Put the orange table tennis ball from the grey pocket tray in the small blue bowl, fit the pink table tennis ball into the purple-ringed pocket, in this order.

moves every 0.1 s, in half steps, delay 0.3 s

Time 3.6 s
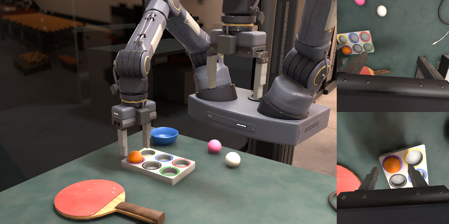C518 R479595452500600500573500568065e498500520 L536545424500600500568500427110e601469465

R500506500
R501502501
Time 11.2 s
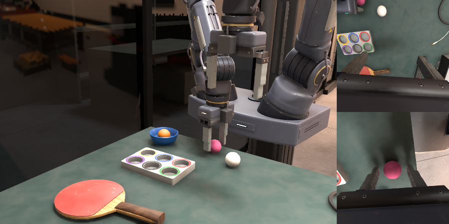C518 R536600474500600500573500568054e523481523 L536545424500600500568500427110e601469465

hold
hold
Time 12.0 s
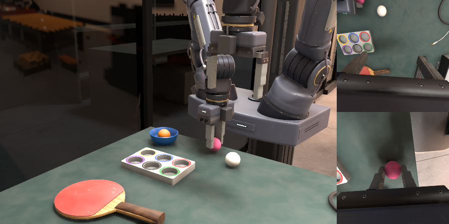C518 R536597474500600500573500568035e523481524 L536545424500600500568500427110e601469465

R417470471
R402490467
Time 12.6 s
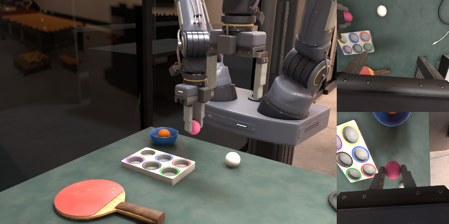C518 R516583466500600500573500568035e514478531 L536545424500600500568500427110e601469465

R403500465
R412504468
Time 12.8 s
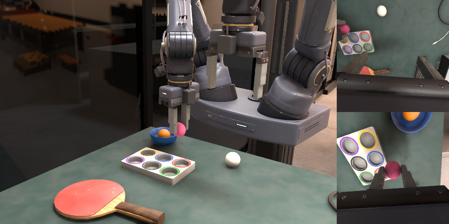C518 R506583462500600500573500568035e510481530 L536545424500600500568500427110e601469465

R419510470
R441518479
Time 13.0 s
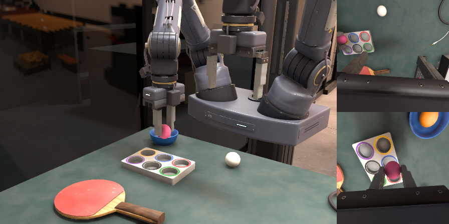C518 R496583458500600500573500568035e506485528 L536545424500600500568500427110e601469465

R459526486
R479518495
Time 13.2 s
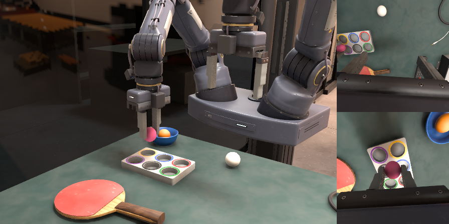C518 R487584455500600500573500568035e502490525 L536545424500600500568500427110e601469465

hold
hold
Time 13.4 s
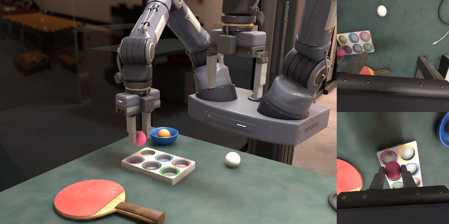C518 R481586453500600500573500568035e499495523 L536545424500600500568500427110e601469465

hold
R501516501
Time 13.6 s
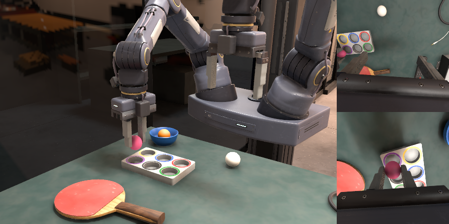C518 R479588452500600500573500569035e498497522 L536545424500600500568500427110e601469465

R501534501
R501540501
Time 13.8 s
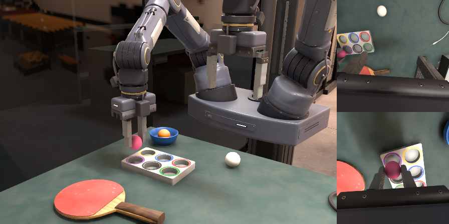C518 R479588452500600500573500568035e498497522 L536545424500600500568500427110e601469465

R500536503
R500528503
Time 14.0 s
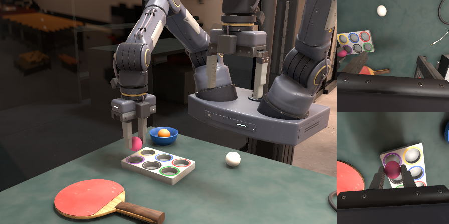C518 R479590452500600500573500568035e498497521 L536545424500600500568500427110e601469465

R501522504
R501510501
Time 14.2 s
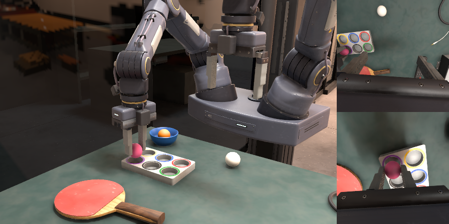C518 R479594452500600500573500568035e497499520 L536545424500600500568500427110e601469465

R501504501500500500515
hold
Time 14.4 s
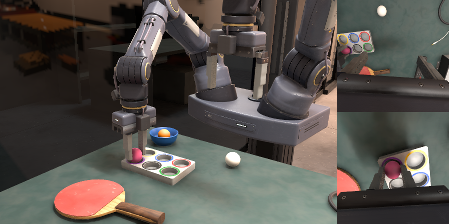C518 R479598452500600500573500568035e497501519 L536545424500600500568500427110e601469465

R501500501
hold
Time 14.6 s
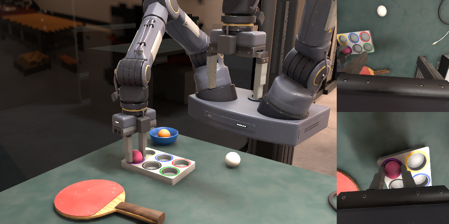C518 R479599452500600500573500568035e497502519 L536545424500600500568500427110e601469465

hold
hold
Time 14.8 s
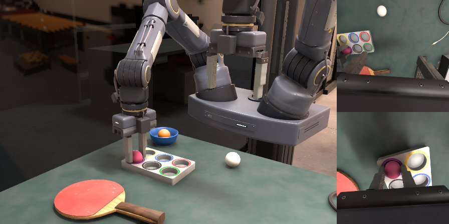C518 R479599452500600500573500568042e497502519 L536545424500600500568500427110e601469465

hold
hold
R500474503
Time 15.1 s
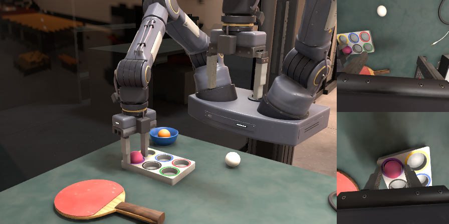C518 R479599452500600500573500568050e497502519 L536545424500600500568500427110e601469465

R500448506500498500506
R497420511
R495406521500500500533
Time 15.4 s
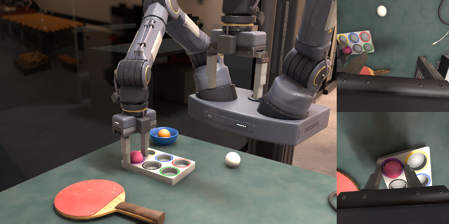C518 R479599452500600500573500568050e497501519 L536545424500600500568500427110e601469465

R492404532
R491418542500500500540
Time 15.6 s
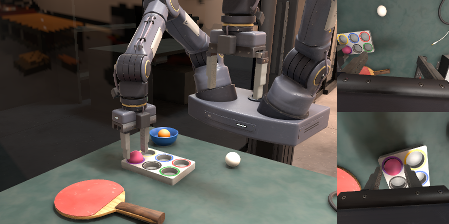C518 R479594452500600500573500569050e497499520 L536545424500600500568500427110e601469465

R491438542
R491454537
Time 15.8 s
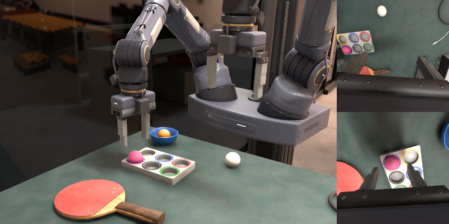C518 R479584454500600500572500569069e498494524 L536545424500600500568500427110e601469465

R494476523
hold
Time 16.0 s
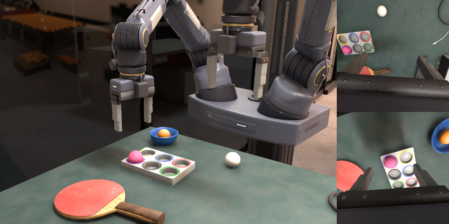C518 R478575458500600500573500569096e498489529 L536545424500600500568500427110e601469465

hold
R501498501
